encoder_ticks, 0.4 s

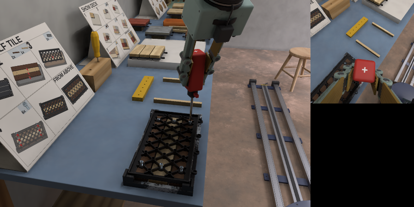R joints -22 37 134 -79 26 159, 606 81 146, 21 -37 -90, -87 -50 0, 41. Torso joints 228. Camera 563 777 452, 18 -85 -50, -98 -21 -1
1794,2473,3571,1154,2340,3858,41,228

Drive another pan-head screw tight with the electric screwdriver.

1796,2480,3567,1159,2338,3851,32,228
